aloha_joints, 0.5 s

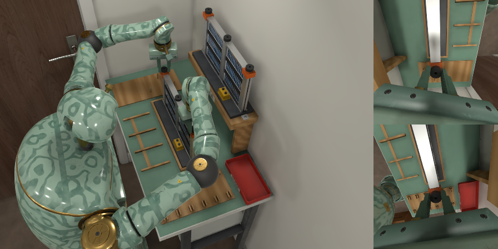R joints 113 -10 -87 70 -118 116 128, 463 117 218, 0 0 -100, 100 6 0, 26. L joints 113 78 -88 101 -132 130 -126, 447 454 217, 0 0 -100, -98 22 0, 26. Torso joints 263. Base. Camera 176 -625 1259, 20 58 -79, 95 -32 1
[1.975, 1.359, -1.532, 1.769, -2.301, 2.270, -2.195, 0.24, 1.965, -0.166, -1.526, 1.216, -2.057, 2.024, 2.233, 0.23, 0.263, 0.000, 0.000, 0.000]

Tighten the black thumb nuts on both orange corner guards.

[2.004, 1.355, -1.560, 1.769, -2.291, 2.266, -2.576, 0.37, 1.947, -0.169, -1.503, 1.210, -2.099, 2.053, 2.559, 0.37, 0.263, 0.000, 0.000, 0.000]
